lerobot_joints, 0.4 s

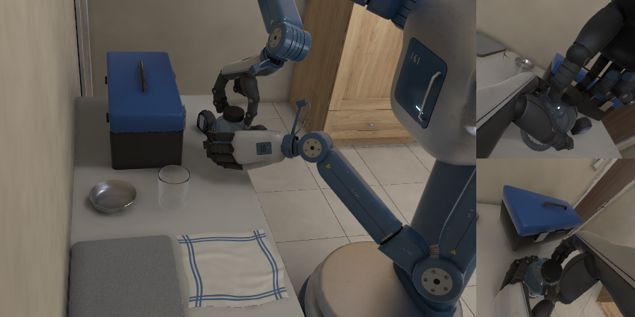R joints 107 32 -112 124 74 -103 146, 607 -153 160, 0 0 -100, 56 -83 0, 72, tips 22 20 177, 34 113 178, 9 113 178, -14 57 94, -30 55 84. L joints 10 12 -45 121 -8 -50 99, 619 -165 81, 29 -88 -38, -95 -31 -1, 103, tips 22 2 178, 29 -120 178, 6 -124 178, -18 -126 173, -39 -122 155. Torso joints 332. Camera 950 1039 864, -24 -79 -57, -97 22 11
{"right_j1.pos": 107.1, "right_j2.pos": 31.6, "right_j3.pos": -111.6, "right_j4.pos": 124.1, "right_j5.pos": 74.4, "right_j6.pos": -102.7, "right_j7.pos": 145.9, "right_grip.pos": 53, "right_thumb_x.pos": 21.6, "right_thumb_y.pos": 19.7, "right_thumb_z.pos": 176.6, "right_index_x.pos": 34.1, "right_index_y.pos": 113.2, "right_index_z.pos": 178.4, "right_middle_x.pos": 8.9, "right_middle_y.pos": 112.9, "right_middle_z.pos": 177.5, "right_ring_x.pos": -14.1, "right_ring_y.pos": 57.5, "right_ring_z.pos": 93.9, "right_little_x.pos": -30.1, "right_little_y.pos": 55.5, "right_little_z.pos": 84.5, "left_j1.pos": 10.3, "left_j2.pos": 12.4, "left_j3.pos": -45.1, "left_j4.pos": 121.1, "left_j5.pos": -7.9, "left_j6.pos": -49.6, "left_j7.pos": 99.4, "left_grip.pos": 76, "left_thumb_x.pos": 22.0, "left_thumb_y.pos": 2.5, "left_thumb_z.pos": 177.9, "left_index_x.pos": 29.5, "left_index_y.pos": -119.8, "left_index_z.pos": 178.0, "left_middle_x.pos": 5.7, "left_middle_y.pos": -124.0, "left_middle_z.pos": 178.3, "left_ring_x.pos": -17.7, "left_ring_y.pos": -125.5, "left_ring_z.pos": 172.7, "left_little_x.pos": -38.7, "left_little_y.pos": -121.7, "left_little_z.pos": 154.9, "t1.pos": 331.9}

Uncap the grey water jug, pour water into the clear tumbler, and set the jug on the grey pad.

{"right_j1.pos": 107.1, "right_j2.pos": 31.5, "right_j3.pos": -111.6, "right_j4.pos": 123.9, "right_j5.pos": 74.6, "right_j6.pos": -102.9, "right_j7.pos": 145.9, "right_grip.pos": 43, "right_thumb_x.pos": 21.7, "right_thumb_y.pos": 26.8, "right_thumb_z.pos": 176.7, "right_index_x.pos": 34.1, "right_index_y.pos": 105.2, "right_index_z.pos": 177.7, "right_middle_x.pos": 8.9, "right_middle_y.pos": 105.8, "right_middle_z.pos": 177.5, "right_ring_x.pos": -14.1, "right_ring_y.pos": 57.5, "right_ring_z.pos": 93.4, "right_little_x.pos": -30.5, "right_little_y.pos": 55.8, "right_little_z.pos": 84.4, "left_j1.pos": 10.2, "left_j2.pos": 12.4, "left_j3.pos": -45.0, "left_j4.pos": 121.0, "left_j5.pos": -7.5, "left_j6.pos": -49.4, "left_j7.pos": 99.6, "left_grip.pos": 65, "left_thumb_x.pos": 18.2, "left_thumb_y.pos": -34.2, "left_thumb_z.pos": 179.8, "left_index_x.pos": 28.3, "left_index_y.pos": -95.7, "left_index_z.pos": 176.1, "left_middle_x.pos": 5.6, "left_middle_y.pos": -110.9, "left_middle_z.pos": 177.0, "left_ring_x.pos": -16.8, "left_ring_y.pos": -118.1, "left_ring_z.pos": 172.6, "left_little_x.pos": -37.8, "left_little_y.pos": -115.1, "left_little_z.pos": 155.9, "t1.pos": 331.8}
